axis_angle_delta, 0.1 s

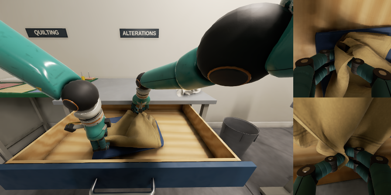R 701 44 702, 46 16 -87, -8 99 13, 0, tips 0 -4 141, 12 9 144, -12 9 145. L 481 164 696, 32 6 -95, 93 16 32, 5, tips 0 12 143, 12 -10 145, -12 -10 145. Base. Head 0 23. Camera 195 0 1002, 92 0 -39, 0 -100 0

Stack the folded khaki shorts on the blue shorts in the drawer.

right position: 0.0 0.2 -0.4; rotation: 0.99 0.09 0.08 6.0; thumb: 0.0 1.6 -0.9; index: 0.0 -1.4 -0.7; middle: 0.0 -1.8 -0.8
left position: -0.3 0.0 -0.2; rotation: -0.11 0.90 0.42 2.3; gripper: 0.0; thumb: 0.0 -2.2 -1.2; index: 0.0 1.6 -0.8; middle: 0.0 1.7 -0.7
base: 0.0 0.0 0.0
head: -0.1 0.0
